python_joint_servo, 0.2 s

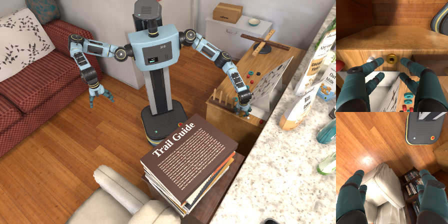R joints 35 119 -29 122 115 -85 -75, 322 -426 992, 0 0 -100, 0 100 0, 112, tips 19 -66 131, 19 66 131, -19 66 131, -19 -66 131. L joints 51 46 -54 55 55 -89 40, 511 472 719, -14 19 -97, -81 -59 0, 33, tips 19 25 131, 19 -25 131, -19 -24 131, -19 25 131. Torso joints 626. Base. Camera 1341 -227 1972, -62 13 -77, 29 95 -8
right.servo_j([0.605, 2.085, -0.513, 2.136, 2.005, -1.475, -1.304])
right.gripper.move(0.112)
right.move_thumb(0.019, -0.066, 0.131)
right.move_index(0.019, 0.066, 0.131)
right.move_middle(-0.019, 0.066, 0.131)
right.move_ring(-0.019, -0.066, 0.131)
left.servo_j([0.895, 0.800, -0.940, 0.953, 0.951, -1.548, 0.691])
left.gripper.move(0.033)
left.move_thumb(0.019, 0.025, 0.131)
left.move_index(0.019, -0.025, 0.131)
left.move_middle(-0.019, -0.024, 0.131)
left.move_ring(-0.019, 0.025, 0.131)
torso.move(0.626)
base.move(0.000, 0.000, 0.000)

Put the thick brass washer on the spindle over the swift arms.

right.servo_j([0.607, 2.086, -0.515, 2.137, 2.006, -1.475, -1.304])
left.servo_j([0.923, 0.759, -0.982, 0.899, 0.891, -1.590, 0.715])
left.gripper.move(0.035)
left.move_thumb(0.019, 0.026, 0.131)
left.move_index(0.019, -0.026, 0.131)
left.move_middle(-0.019, -0.026, 0.131)
left.move_ring(-0.019, 0.026, 0.131)
